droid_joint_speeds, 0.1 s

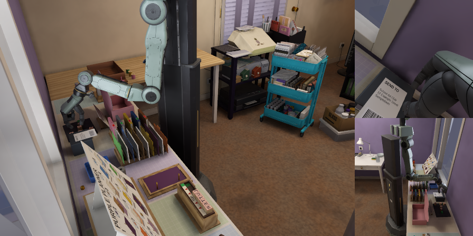R joints 67 1 111 16 -82 -29, 322 -400 139, -6 2 -100, 80 -60 -6, 18, tips 20 30 148, 20 82 150, 8 53 89, -14 49 79. Torso joints 715. Base. Camera 1169 617 888, -77 -37 -52, -42 91 -4

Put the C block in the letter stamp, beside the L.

[0.47, 0.00, -0.40, 0.22, 0.47, -0.24, 0.84, 0.000, 0.000, 0.000, 0.000, 0.000, 0.000, 0.000, 0.000, 0.000, 0.000, 0.000, 0.000, 0.000, 0.000, 0.000, 0.00]
